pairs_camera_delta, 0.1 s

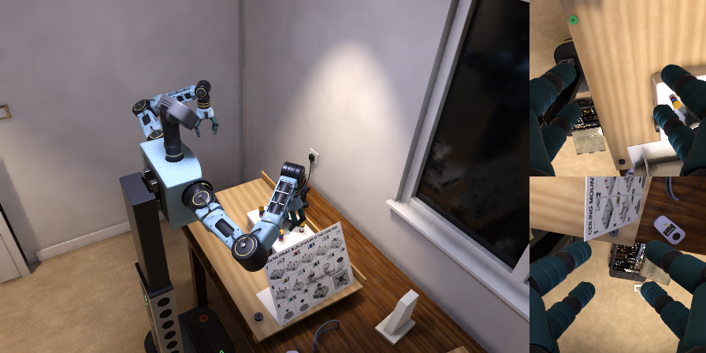R 89 165 1508, -2 80 60, 67 46 -58, 38, tips 19 -27 131, 19 28 131, -19 27 131, -19 -27 131. L -287 -222 2013, -2 80 60, 95 -18 26, 63, tips 18 40 133, 19 -39 133, -19 -39 133, -19 39 133. Base. Camera 1607, 3 -80 -60

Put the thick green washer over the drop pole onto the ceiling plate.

R: position x=+1 y=+0 z=+0 grip=+1 index index_x=+0 index_y=+0 index_z=+0 middle middle_x=+0 middle_y=+0 middle_z=+0 ring ring_x=+0 ring_y=+0 ring_z=+0 | L: position x=+1 y=+0 z=+0 grip=+46 thumb thumb_x=+0 thumb_y=+23 thumb_z=-2 index index_x=+0 index_y=-26 index_z=-2 middle middle_x=+0 middle_y=-25 middle_z=-2 ring ring_x=+0 ring_y=+27 ring_z=-2 | base forward=+0 left=+0 turn_left=+0.0
